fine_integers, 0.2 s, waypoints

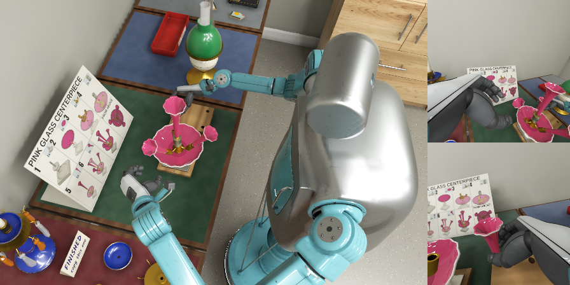R 493 -349 86, 38 70 -61, 88 -48 0, 24, tips 15 28 125, 24 67 126, 6 67 126. L 496 61 346, -23 -73 -65, -96 29 0, 40, tips 15 -19 125, 24 -74 126, 6 -75 125. Base. Camera 307 537 1308, 2 -53 -85, -100 -9 4
49302,-34877,8613,-21280,-12640,-10407,2358,1534,2829,12501,2414,6697,12557,620,6676,12586,49584,6055,34645,14068,-19005,6469,4042,1500,-1904,12457,2365,-7433,12551,609,-7459,12505,0,0,0

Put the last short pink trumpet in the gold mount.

49269,-34909,8624,-21283,-12644,-10398,235,1533,3431,12502,2415,6096,12558,620,6070,12588,49594,6081,34634,14069,-19005,6467,4025,1492,-1945,12475,2365,-7453,12551,610,-7498,12508,2,-2,0
